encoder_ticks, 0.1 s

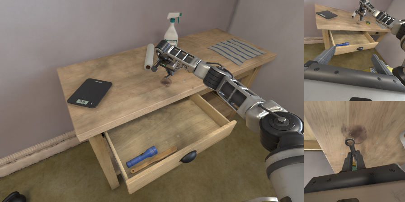R joints 66 70 -46 41 -137 96 -93, 340 -747 948, -24 -36 -90, 83 -55 0, 13. L joints 35 35 -14 134 -83 78 -9, 328 48 1093, 7 -92 -39, -99 -11 9, 110. Torso joints 389. Camera 360 70 1505, 8 -71 -70, -99 -11 1
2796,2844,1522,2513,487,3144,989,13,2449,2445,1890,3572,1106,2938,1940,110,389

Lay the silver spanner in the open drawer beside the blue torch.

2789,2844,1523,2537,492,3159,1013,0,2448,2446,1891,3571,1106,2938,1939,110,389
